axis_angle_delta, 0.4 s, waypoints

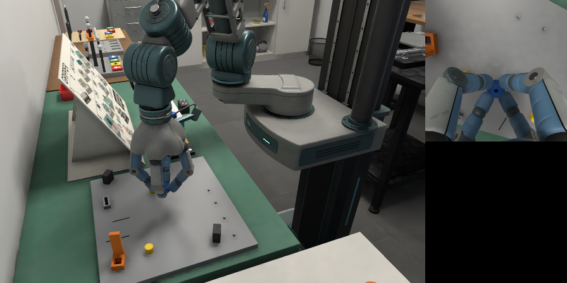R 480 193 917, 0 0 -100, 39 92 0, 19, tips 0 -19 156, 19 0 157, 0 19 157, -19 0 157. Base. Camera 576 738 1359, -30 -79 -53, -93 36 -1

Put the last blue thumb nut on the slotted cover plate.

position: -1.7 -7.8 6.4; rotation: -0.03 0.02 1.00 11.7; gripper: 0.4; thumb: 0.0 1.2 -0.6; index: -1.9 0.0 -1.1; middle: 0.0 -2.0 -1.2; ring: 1.9 0.0 -1.0
